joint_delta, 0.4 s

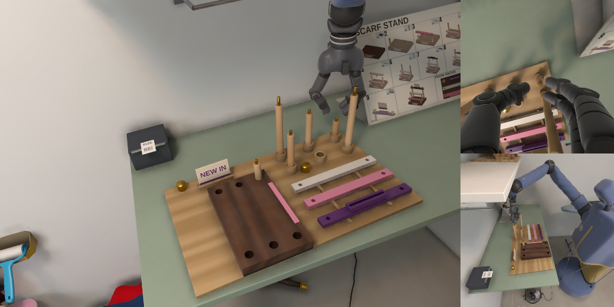R joints 134 26 -127 97 -69 33 -104, 804 -171 129, 5 -1 -100, -19 -98 0, 27, tips 0 -25 176, 15 24 178, -15 24 178. Torso joints 421. Base. Camera 90 203 607, 78 -7 -62, -19 -97 -12

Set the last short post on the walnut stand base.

R495500499502501496500501t500500500i500500500m500499500 B500500500
